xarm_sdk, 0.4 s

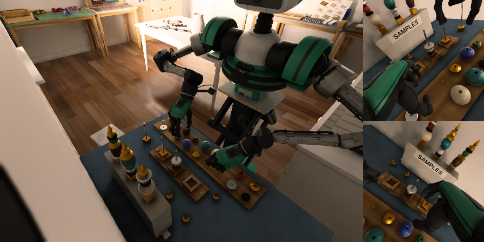R 411 -38 156, 0 14 -99, 99 13 1, 57, tips 15 11 124, 24 83 125, 6 83 125, -10 40 66, -22 39 59. L 378 138 77, -7 -27 -96, -92 38 -3, 30, tips 16 -16 107, 16 -78 107, 6 -44 74, -10 -40 66, -22 -39 59. Base. Camera 797 381 702, -50 -56 -66, -75 66 1
right.set_servo_cartesian([411.2, -37.9, 155.5, 179.2, -8.0, 97.6])
right.set_gripper_position(504)
right.move_thumb(14.6, 11.0, 123.9)
right.move_index(23.6, 82.7, 125.2)
right.move_middle(6.0, 83.1, 124.8)
right.move_ring(-10.1, 39.9, 66.3)
right.move_little(-21.6, 39.4, 59.3)
left.set_servo_cartesian([378.4, 138.1, 77.1, -177.9, -16.0, -113.0])
left.set_gripper_position(269)
left.move_thumb(16.0, -15.7, 107.0)
left.move_index(16.2, -78.1, 107.3)
left.move_middle(6.2, -43.9, 74.2)
left.move_ring(-9.9, -40.2, 65.8)
left.move_little(-21.6, -39.2, 59.5)
base.move(0.0, 0.0, 0.0)

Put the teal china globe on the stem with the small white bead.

right.set_servo_cartesian([340.9, 0.8, 102.3, 179.9, -1.9, 103.3])
right.set_gripper_position(509)
right.move_thumb(14.7, 10.8, 123.9)
right.move_index(23.6, 82.4, 125.1)
right.move_ring(-10.2, 39.8, 66.3)
right.move_little(-21.0, 39.5, 58.7)
left.set_servo_cartesian([378.5, 138.0, 77.0, -177.9, -16.0, -113.0])
left.set_gripper_position(266)
left.move_thumb(16.1, -15.4, 106.5)
left.move_index(16.3, -78.2, 107.2)
left.move_middle(6.2, -44.0, 74.3)
left.move_little(-21.4, -39.2, 59.6)
base.move(0.2, 0.0, 0.0)
